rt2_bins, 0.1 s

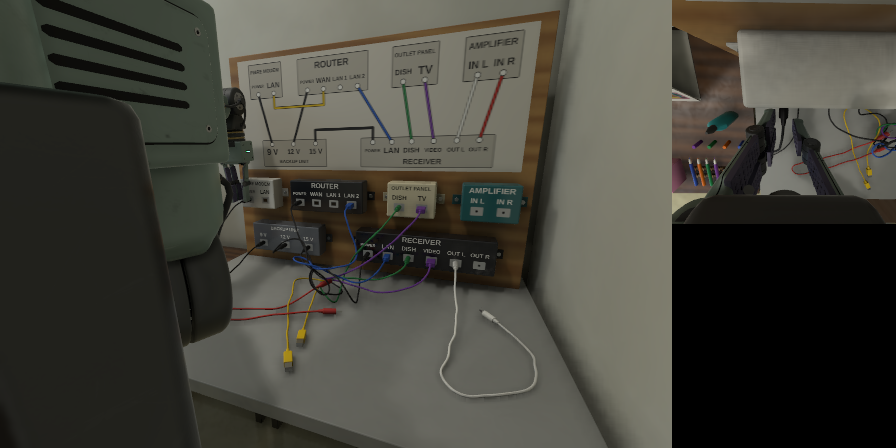R 782 336 999, 7 0 -100, 1 -100 0, 21. Base. Camera 80 -220 1130, 90 35 -25, 35 -94 -2

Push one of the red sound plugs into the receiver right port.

0 110 125 133 127 129 117 210 128 128 128
